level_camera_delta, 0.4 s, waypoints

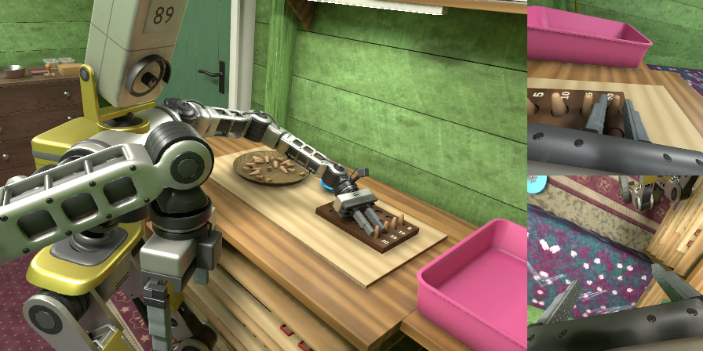R -79 382 399, 0 100 0, 23 0 97, 110. L 333 585 923, 44 33 -84, -89 3 -45, 25. Base. Camera 636, 3 43 90, 100 -6 0

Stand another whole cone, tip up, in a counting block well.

R500500500 L446476567492483538500 B500500500
